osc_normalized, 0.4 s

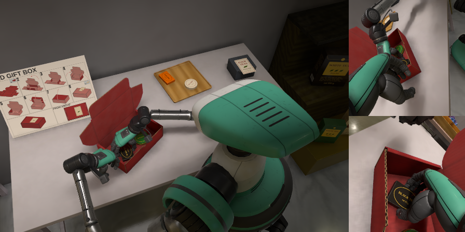R 513 54 19, 0 1 -100, 48 88 0, 50, tips 15 13 125, 20 78 126, 4 78 125, -12 79 121, -27 75 109. L 445 192 123, 1 0 -100, -6 100 0, 28, tips 15 -25 124, 21 -68 125, 4 -69 126, -13 -69 122, -27 -70 109. Base. Camera -86 480 1174, 38 -49 -78, -78 -62 1

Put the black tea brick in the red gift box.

[-0.003, 0.001, -0.003, 0.000, 0.000, 0.000, -0.11, 0.002, -0.087, 0.008, 0.002, 0.059, 0.006, -0.001, 0.035, 0.006, 0.000, 0.021, 0.003, 0.000, 0.014, 0.000, 0.000, 0.000, 0.000, 0.000, 0.000, 0.000, 0.42, 0.000, 0.000, 0.000, 0.000, 0.000, 0.000, 0.000, 0.000, 0.000, 0.000, 0.000, 0.000, 0.000, 0.000, 0.000, 0.000, 0.000, 0.000]
